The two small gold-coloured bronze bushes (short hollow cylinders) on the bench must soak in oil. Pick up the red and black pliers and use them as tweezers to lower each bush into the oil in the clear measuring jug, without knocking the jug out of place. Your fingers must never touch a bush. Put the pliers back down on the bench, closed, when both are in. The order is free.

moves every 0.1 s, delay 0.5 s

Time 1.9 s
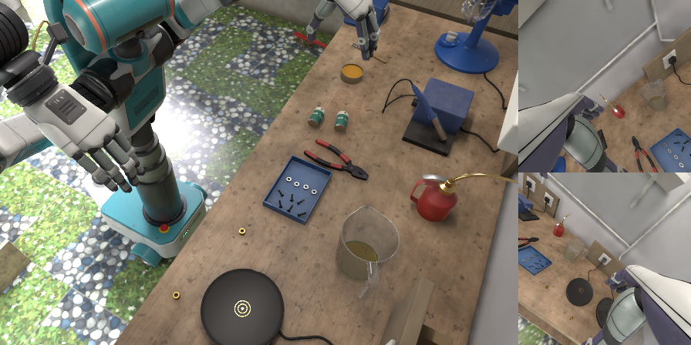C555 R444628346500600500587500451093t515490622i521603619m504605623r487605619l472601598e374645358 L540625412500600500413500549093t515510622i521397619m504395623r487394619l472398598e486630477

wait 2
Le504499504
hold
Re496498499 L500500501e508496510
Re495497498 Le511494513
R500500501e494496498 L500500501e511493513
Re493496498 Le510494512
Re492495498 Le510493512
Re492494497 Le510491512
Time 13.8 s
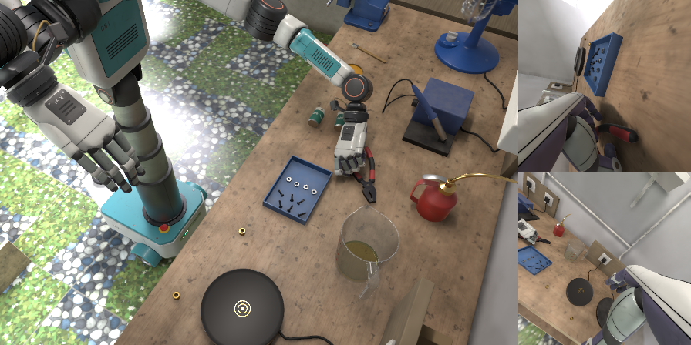C555 R444628346500600500587500451093t515490622i521603619m504605623r487605619l472601598e352624356 L568728412542585468561500579023t516481606i516422605m506464587r491469578l481468571e507668497

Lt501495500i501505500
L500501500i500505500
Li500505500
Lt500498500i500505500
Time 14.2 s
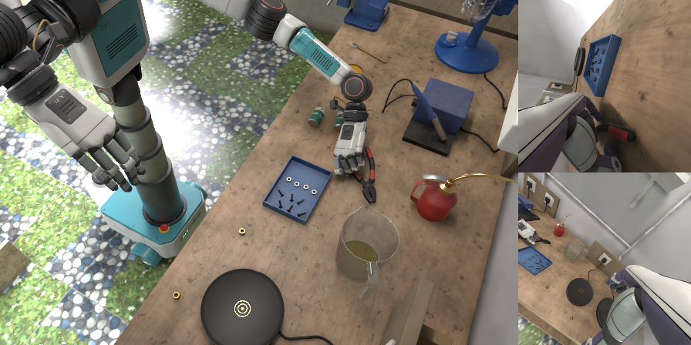C555 R444628346500600500587500452093t515490622i521603619m504605623r487605619l472601598e353624356 L567728413542585468561500579020t517479605i517425605m506464587r491469578l481468571e507668497

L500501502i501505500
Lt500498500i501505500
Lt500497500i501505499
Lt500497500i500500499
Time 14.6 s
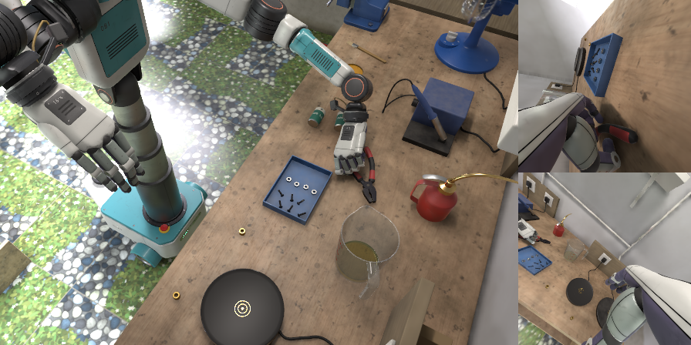C555 R443628346500600500587500451093t515490622i521603619m504605623r487605619l472601598e352624356 L567728412542585468561500579011t518473604i517430605m506464587r491469578l481468571e506668496

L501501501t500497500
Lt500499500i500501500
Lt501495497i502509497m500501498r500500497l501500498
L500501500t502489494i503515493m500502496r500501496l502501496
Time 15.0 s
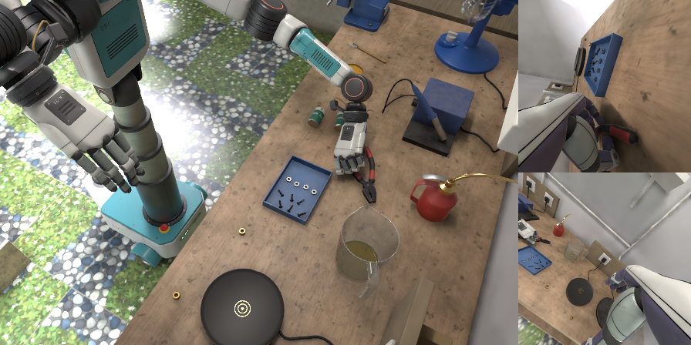C555 R443628346500600500587500451093t515490622i521603619m504605623r487605619l472601598e352624356 L567728412542585467561500579007t518471604i518434606m506464587r491469578l481468571e507668497

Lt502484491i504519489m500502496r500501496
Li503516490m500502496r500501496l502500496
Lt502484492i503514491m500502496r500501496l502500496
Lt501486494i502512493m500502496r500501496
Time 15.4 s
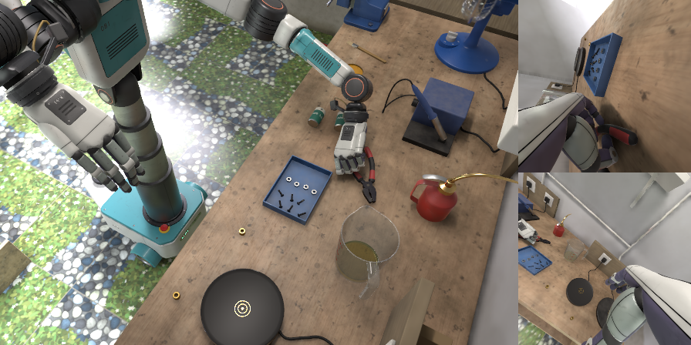C555 R444628346500600500587500451093t515490622i521603619m504605623r487605619l472601598e352624356 L568728412542585468561500579004t517468604i518434604m506463587r491469578l481468571e507668497

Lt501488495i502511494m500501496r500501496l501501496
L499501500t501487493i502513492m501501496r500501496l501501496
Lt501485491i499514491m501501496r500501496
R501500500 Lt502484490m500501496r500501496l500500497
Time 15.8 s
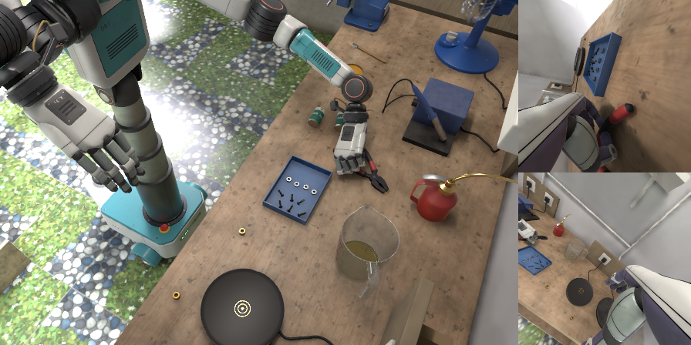C555 R444628346500600500587500451093t515490622i521603619m504605623r487605619l472601598e353624356 L568729412542585468561500579000t518465602i519441602m506466582r491470574l483469566e507668496

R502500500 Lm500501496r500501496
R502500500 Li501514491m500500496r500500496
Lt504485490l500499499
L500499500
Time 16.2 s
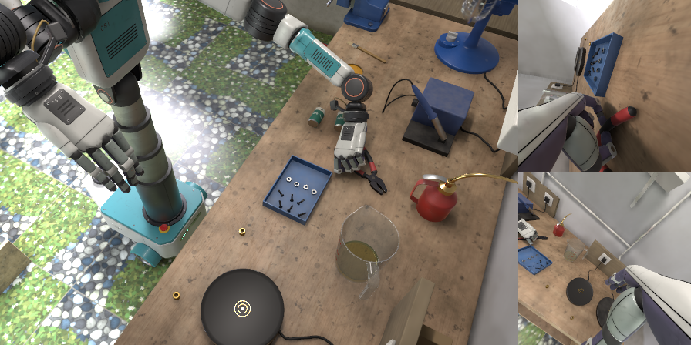C555 R443628346500600500587500451093t515490622i521603619m504605623r487605619l472601598e352624356 L567728412542585468561500579000t517464604i523442602m507468577r492471570l484470560e506668496

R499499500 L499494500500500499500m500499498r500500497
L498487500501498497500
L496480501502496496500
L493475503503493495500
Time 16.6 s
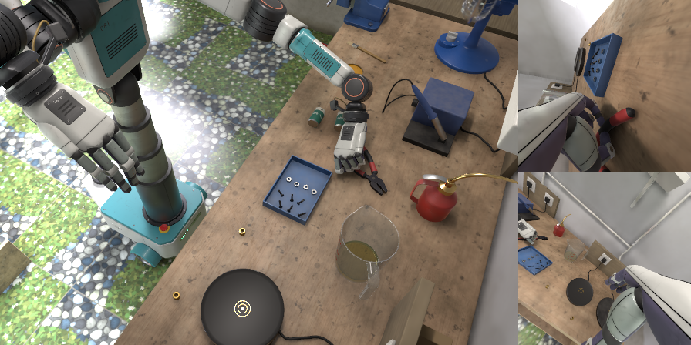C555 R444628346500600500587500452093t515490622i521603619m504605623r487605619l472601598e352624356 L568728412542585468561500579000t517463603i520441603m507468572r492472566l483470558e506668496

L490472504504490494500
L486472505504487494500
L483476505503485496500t499484488i503513492r500499498e509470521
L482484505502484498500e506474515
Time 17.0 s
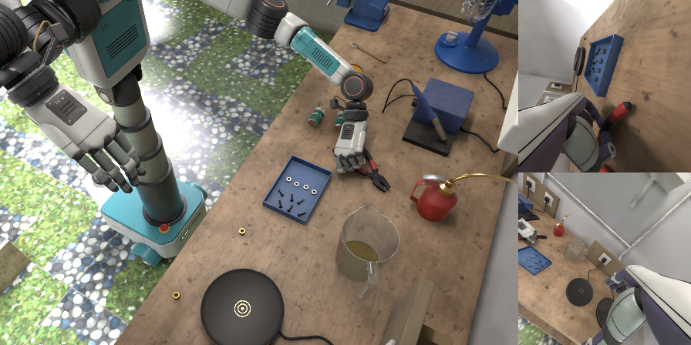C555 R444628346500600500587500451093t515490622i521603619m504605623r487605619l472601598e353624356 L567725412545584470559497580000t520464604i519442603m507467570r492472565l483469557e509666503

L482491506501483499500t499481487i503516490
L482496506501483500500
L482497505500482500500
L482499506500481500500t501486492i503513491
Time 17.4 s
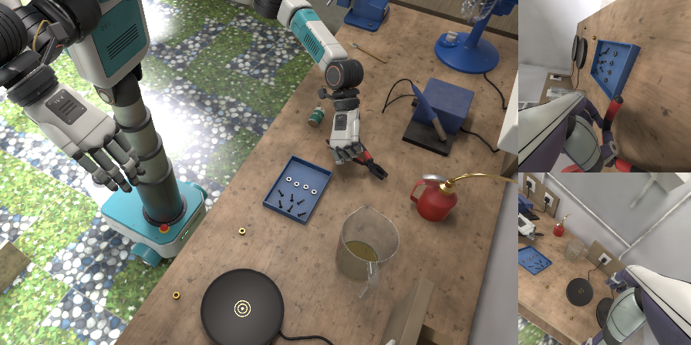C555 R444628346500600500587500451093t515490622i521603619m504605623r487605619l472601598e352624356 L563714415556581484544487589000t521464605i519442603m507467570r492472565l483469557e514655515

L482499506500482500500
L487499504500486500500t501486491i503513490
L494499502t502485490i503513490
Lt502485489
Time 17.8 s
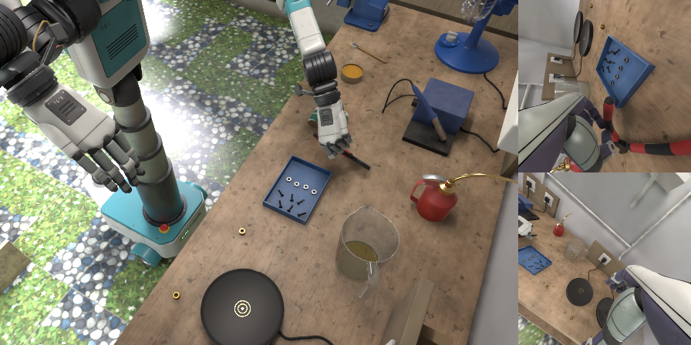C555 R444628346500600500587500451093t515490622i521603619m504605623r487605619l472601598e352624356 L556711417560580498524485596000t519457601i520448601m507467570r492471564l483469557e514651518

hold
Lt501489492i502510492m500501498r500501497l501500498
Lt501493495i502507494r500501498l500500498
L502500500499503501500t500500499i501500498m500501501r500500501l501500501
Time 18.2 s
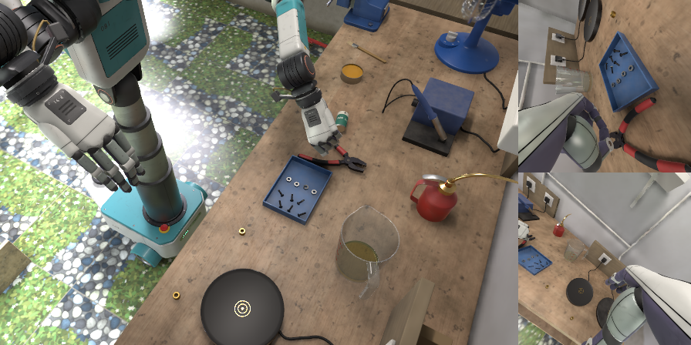C555 R444628346500600500587500451093t515490622i521603619m504605623r487605619l472601598e352624356 L549710420559580513499485599000t518457602i520448601m507467570r492471564l483469557e514652518

L505501501499506503500t498513503i498486502m500499507r499499507l500500508
L508503502499510505500t497523505i497474504m499498513r499498513l500500510
L510503502498513506500t497523504i496476503r499499509l499499509
L512503502497514506500t499515502m499497509
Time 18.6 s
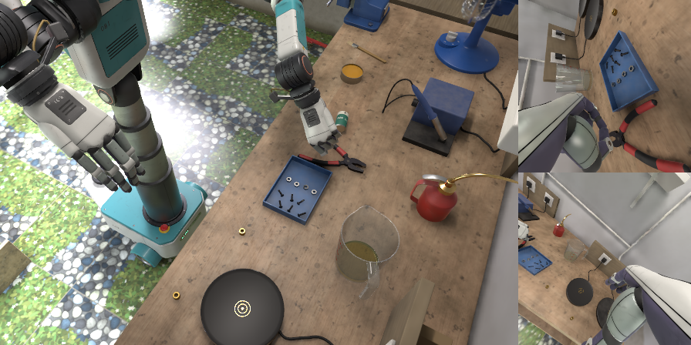C555 R444628346500600500587500451093t515490622i521603619m504605623r487605619l472601598e353624356 L549710420558580513498485599000t518457602i520448601m507468569r492472562l483469555e514653518

L513503502497514507500t500506499i499495500m500497507r500498505l500498507
L513504503497514507500t501502499r500499503l500500505
L512504502497514506500i500501500l500499504
L512504501498514506500r500500501
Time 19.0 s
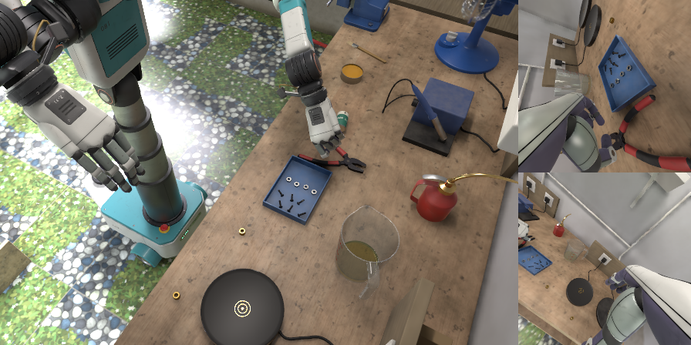C555 R444628346500600500587500451093t515490622i521603619m504605623r487605619l472601598e352624356 L552711420554584504513487598015t516476607i517426605m506467580r492470573l482469564e514652520

L511504500498513506500i500501500
L510506499498510505500t500499500i500501501
L509508498498507503500
L508509497i500501500
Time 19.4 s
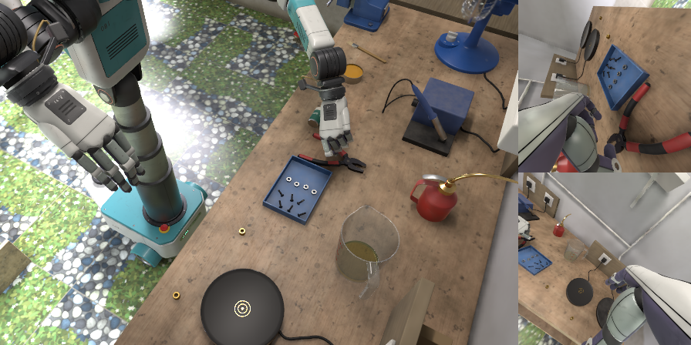C555 R444628346500600500587500451093t515490622i521603619m504605623r487605619l472601598e352624356 L557713421545589489534494594024t516482606i516421605m506464586r492469578l482468570e514654520

L508510496
L507508496
L505506497
L502503499
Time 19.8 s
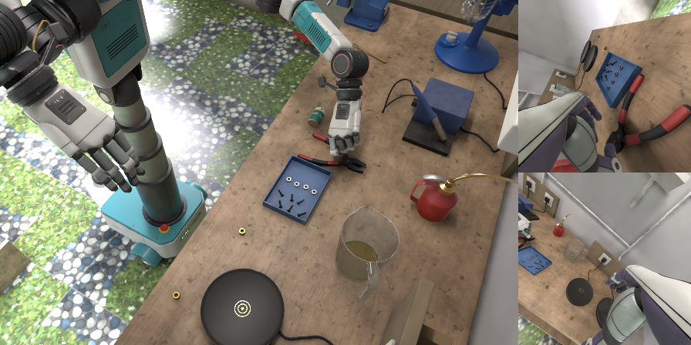C555 R444628346500600500587500451093t515490622i521603619m504605623r487605619l472601598e352624356 L562716420535591480549500587023t516481606i516422605m506464586r492469579l482467570e512660513

hold
hold
L499499501
L500500500
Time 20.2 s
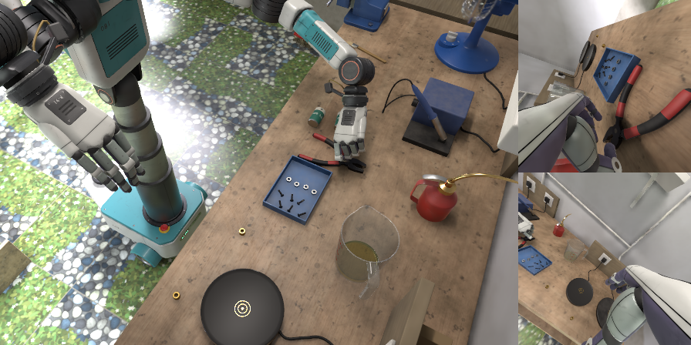C555 R444628346500600500587500451093t515490622i521603619m504605623r487605619l472601598e352624356 L565720418535591480549500587022t516481606i516423605m506464586r492469579l482467570e511662509

L500501499
L499502499
L500507500
L500512500
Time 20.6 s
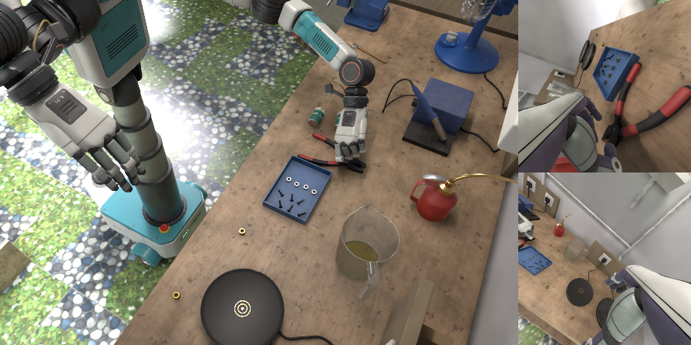C555 R444628347500600500588500452093t515490622i521603619m504605623r487605619l472601598e353624356 L565720419535591480549500587022t516481606i516423605m506464586r492469579l482467570e511662508

L500514500
L500510501
L499505501
L500501501
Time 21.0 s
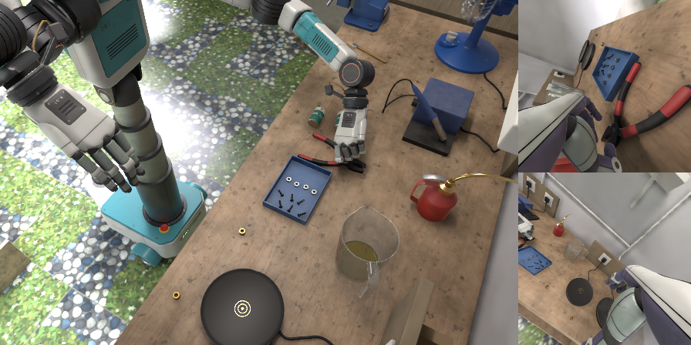C555 R443628346500600500587500451093t515490622i521603619m504605623r487605619l472601598e353624356 L565722418535591480549500587022t516481606i516423605m506464586r492469579l482467570e511663507

hold
hold
L499500500
L499502500
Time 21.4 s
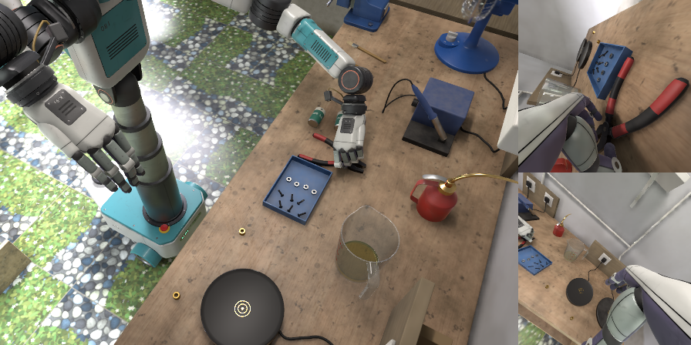C555 R444628346500600500587500451093t515490622i521603619m504605623r487605619l472601598e352624356 L565727418535591480549500587022t516481606i516423605m506464586r492469579l482467570e510666505

L500504501
L500504500
L500504500
L500504500
L500505500
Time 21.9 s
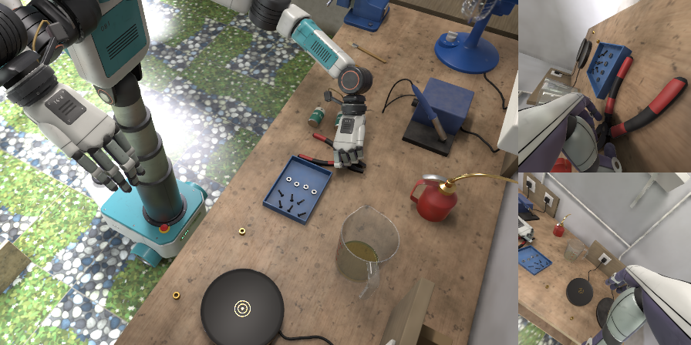C555 R444628346500600500587500451093t515490622i521603619m504605623r487605619l472601598e353624356 L565727418535591480549500587022t516481606i516423605m506464586r492469579l482467570e510666505

L500507500t500501500
L500500501
hold
R501500500 L500500500t501501500
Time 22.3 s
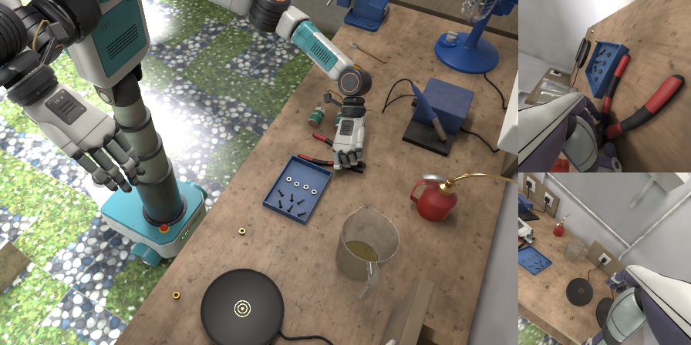C555 R444628346500600500587500451093t515490622i521603619m504605623r487605619l472601598e353624356 L565729418535591480549500587022t516481606i516423605m506464586r492469579l482467570e509666504

R501499501 L500500501
R501499500
hold
Lt501501500
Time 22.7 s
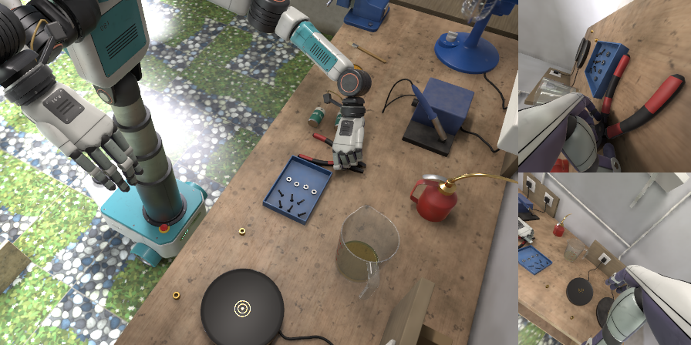C555 R443628346500600500587500451093t515490622i521603619m504605623r487605619l472601598e352624356 L565729418535591480549500587022t516481606i516423605m506464586r492469579l482467570e509667504

hold
Lt501498499i500503500
Lt501496498i501505500
Lt501496498
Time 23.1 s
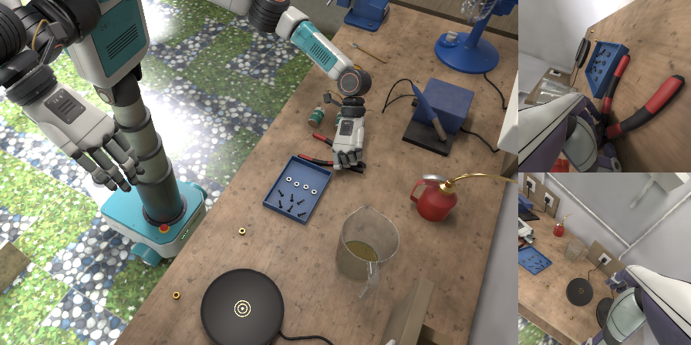C555 R444628346500600500587500451093t515490622i521603619m504605623r487605619l472601598e352624356 L565729418535591480549500587022t516481606i516423605m506464586r492469579l482467570e509667504

L499500500t501495499i501505500
Lt500495500i500505501
Lt500496500i500504500
Li500505500
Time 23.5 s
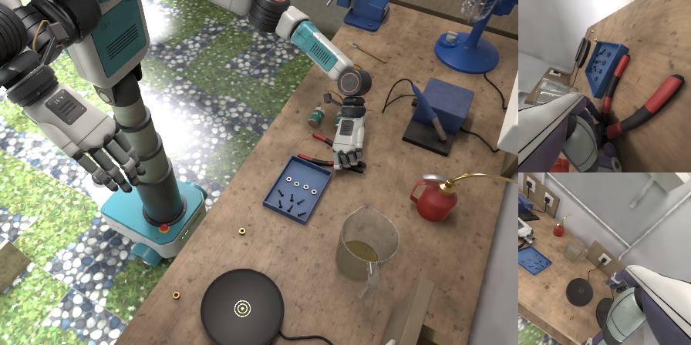C555 R444628346500600500587500452093t515490622i521603619m504605623r487605619l472601598e353624356 L565729418535591480549500587020t517479605i517425605m506464586r492469579l482467570e509667504

Li500503500
Lt501498500i500501500
Lt501497500i500499500
hold
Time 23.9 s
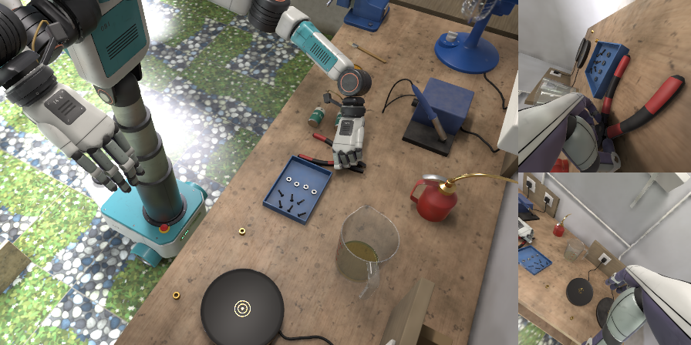C555 R443628346500600500587500451093t515490622i521603619m504605623r487605619l472601598e352624356 L565729418535591480549500587012t517474604i517430605m506464586r492469579l482467570e509667505

Lt500497500
L500500500t500497500
Lt500500499i500503499r500500499
Lt501493496i502510496m500501497r500501497l501501498
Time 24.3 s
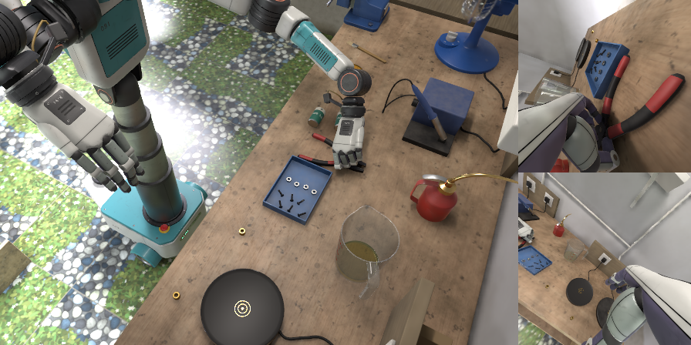C555 R443628346500600500587500451093t515490622i521603619m504605623r487605619l472601598e352624356 L565729418535591480549500587009t517472604i517430605m506464586r492469579l482467570e509667505

Lt502486493i503517492m500502496r500501496l501501496
Lt502483492i504518491m500502496r500501496l502501496
Lt501487494i502513494m500502496r500501496l502500496
Lt501493498i501506499m500502496r500501496l502500496
L500500500t500493497m500501496r500501496l501501496
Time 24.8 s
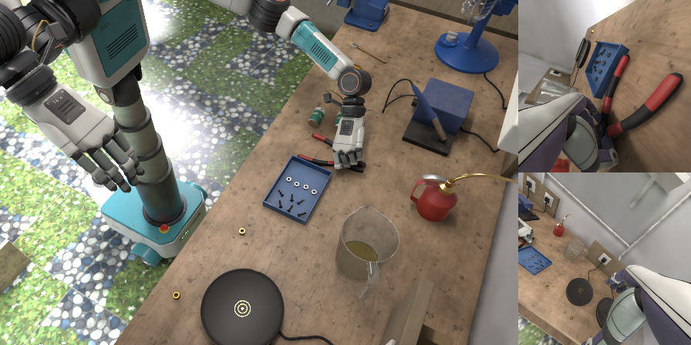C555 R443628346500600500587500451093t515490622i521603619m504605623r487605619l472601598e352624356 L565729418535591480549500587008t517471604i517431605m506464586r492469578l482468570e509667504

Lt501493498m500501496r500501496l501501496
Lt501491496i501508496m500501496r500501496l500501496
Lt501489495i501510495m500501496r500501496
L500499500t502487494i502512493m500501496r500501496l500500498
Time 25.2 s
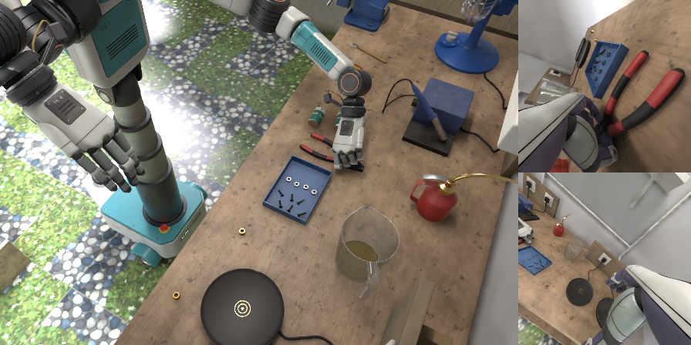C555 R443628346500600500587500451093t515490622i521603619m504605623r487605619l472601598e352624356 L565729418535591480549500587001t518467603i518436603m507467581r492470573l483468564e509667504

L499495501t502485493i503514492m500500496r500500496l500499498
L497489503500498500500t502486493i503513493
L493483506500496500500t501491495i501509495m500500497r500500497l500499498
L488482511500493500500t500491495m500500497r500500497
L482485516500489500500t500489494i500510494
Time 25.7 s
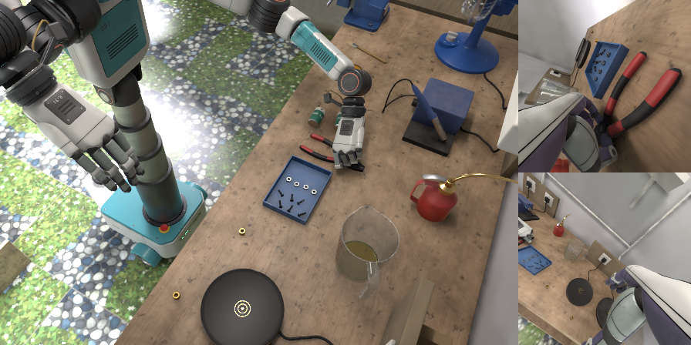C555 R443628346500600500587500451093t515490622i521603619m504605623r487605619l472601598e352624356 L565729418535591480549500587000t518467603i518436604m507468575r492472569l483470559e509667504

L476489519500485500500t501487493i502512494r500499498l501500501
L473492521500483500500t502485491i503513493
L473496521500483501500t502484491i503514493e501483534
L476498518500483501500t502482489i502516491
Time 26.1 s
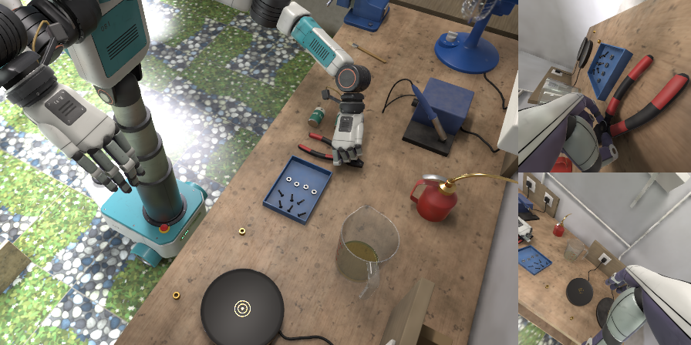C555 R444628346500600500587500451093t515490622i521603619m504605623r487605619l472601598e352624356 L563724420536591482545500589000t518467603i519436604m507468571r492472565l483469557e511664514

L480499516500482501500t502481489
L483499514500482501500
L485499512500482501500
L485499510500482501500
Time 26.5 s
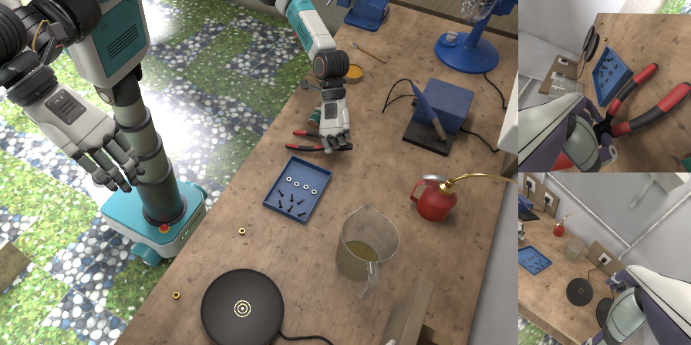C555 R444628346500600500587500451093t515490622i521603619m504605623r487605619l472601598e352624356 L553720429540591491524499597000t518466604i520437604m507468569r492471564l484468556e513657532

L485499508500482500500
L484500505500482500500
L484500503500482500500
L485500503501482500500e500507489
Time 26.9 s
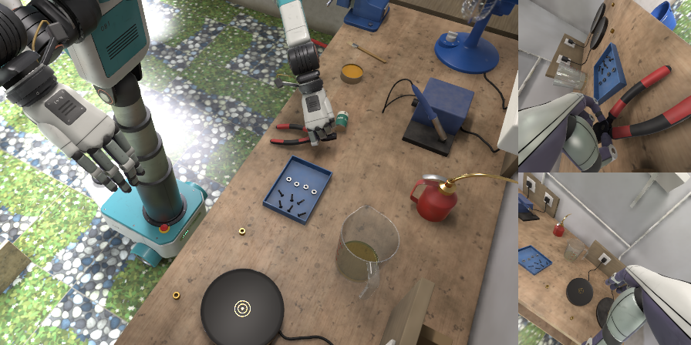C555 R444628346500600500587500451093t515490622i521603619m504605623r487605619l472601598e352624356 L545720437541591501497500600000t518466604i523437604m507468569r492471564l484468556e511658539

L485502503501482500500e500507487
L485502502500482500500t504482489i499517490e500509486
L486503502500482500500e499510485
L486503503500482500500e498511483
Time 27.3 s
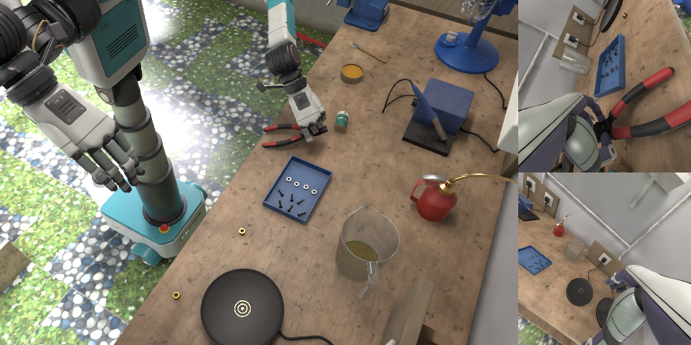C555 R444628346500600500587500451093t515490622i521603619m504605623r487605619l472601598e352624356 L538720440538592512470500595000t518466604i523437604m507468569r492471564l484468556e510663539

R499499501 L487504502500483500500i501516491e498510483
L489506500501486500500
L491508500501490500500
R499500500 L494510500501493500500i498517489
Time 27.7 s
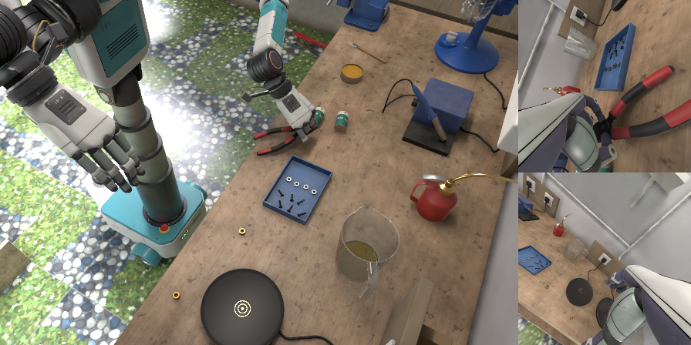C555 R444628346500600500587500452093t515490622i521603619m504605623r487605619l472601598e353624356 L531721442533592522445500583000t518466604i521437604m507468569r492471564l484468556e510667533

L497510501500496500500
L498509501500498499500
L499507501501498499500
hold
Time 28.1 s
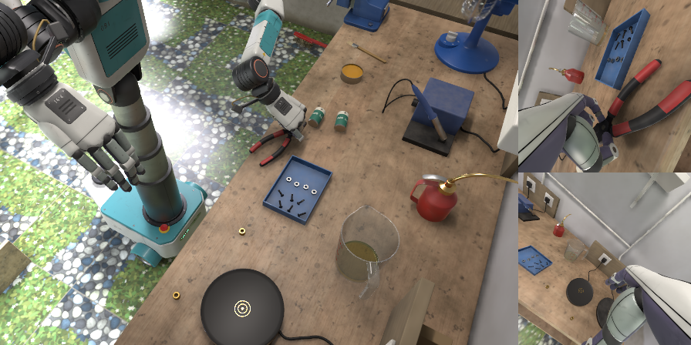C555 R444628346500600500587500451093t515490622i521603619m504605623r487605619l472601598e353624356 L526724443527592530427500568000t521466604i524437605m507468569r492471564l484468556e509671527

hold
hold
hold
Ri498500500m500487501r500495501l500499500
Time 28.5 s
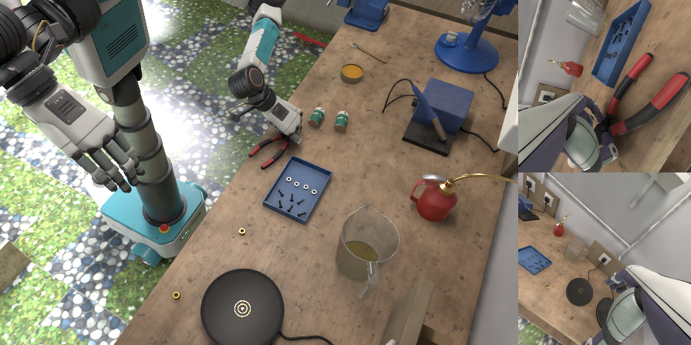C555 R444628346500600500587500451093t515490622i521603619m504605623r487605619l472601598e352624356 L525728443526592531423500564000t519466604i521437605m507468569r492471564l484468556e508674525

Ri496500500m500463495r500474502l501486506
Ri495500500m501441477r501442488l504458504
Rm502447467r503436465l508440486
Rm502467469r504454461l509447469
Ri499500500r503481469l507471469
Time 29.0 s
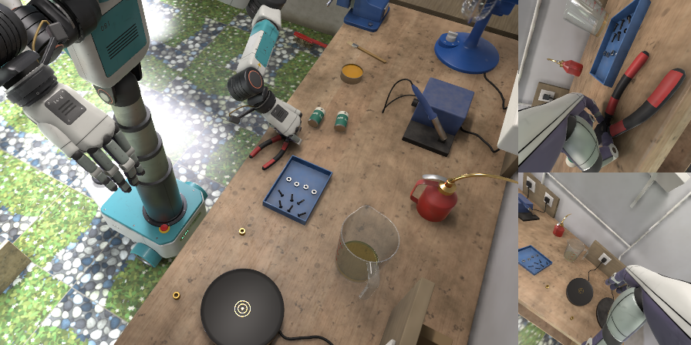C555 R444628346500600500587500451093t515490622i521603619m504605623r487605619l472601598e352624356 L524728443526591531422500563000t519466604i520437605m507468569r492471564l484468556e508674525

Rr501495486l504490481
R499499501m500499497l502499496 Lt503481489i501516490
R501501502t500503500i500497501r500499497l501499497 L499500500501497500500t503483490i501515491
R505505505501501500500t500507500i500494502 L500501500501490500500t502487494i499511495r499500498l500501500
